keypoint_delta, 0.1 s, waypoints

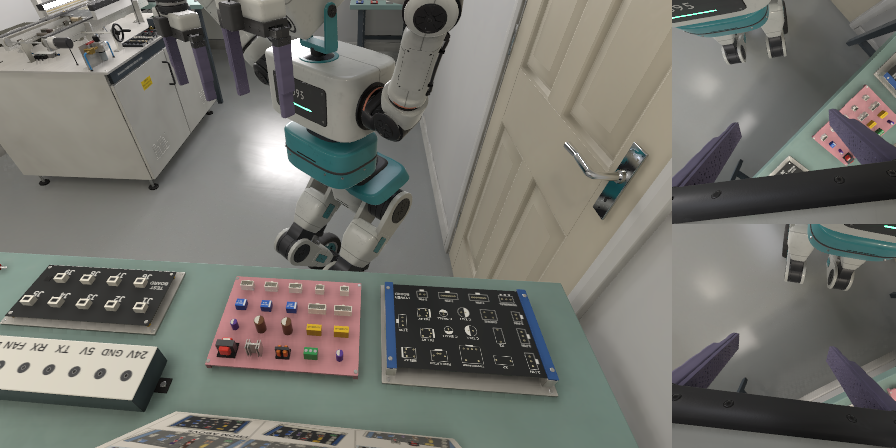R -350 342 862, 0 100 0, 70 0 -71, 128. L -138 274 634, 0 100 0, 71 0 -71, 128. Base. Camera 583, -1 69 73, 100 1 0

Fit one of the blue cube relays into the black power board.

R501500499499500500499501500 L502500499500501501500500501 B506500485
